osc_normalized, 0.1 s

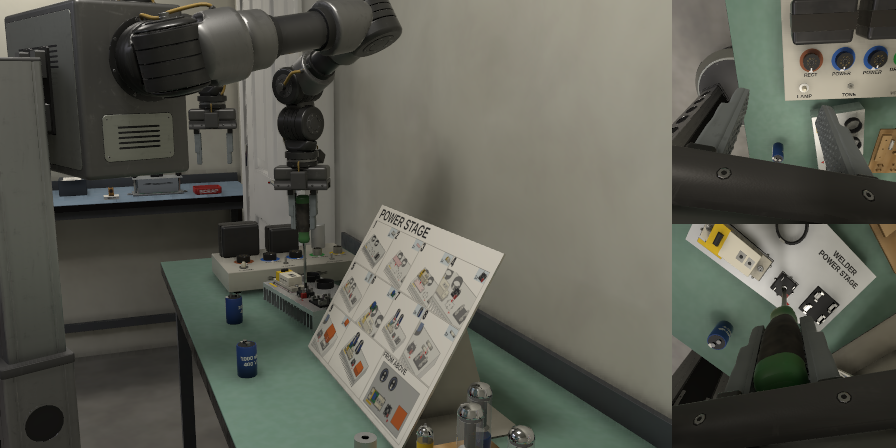R 448 -68 201, 1 -1 -100, 66 -75 1, 29. L 438 271 312, 0 0 -100, 82 -57 0, 60. Base. Camera -441 -1248 490, 63 76 -19, 77 -64 -1

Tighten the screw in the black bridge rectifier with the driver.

[0.003, 0.000, 0.000, -0.004, 0.001, -0.328, 0.99, 0.000, 0.000, 0.000, 0.000, 0.000, 0.000, -0.10, 0.000, 0.000, 0.000]
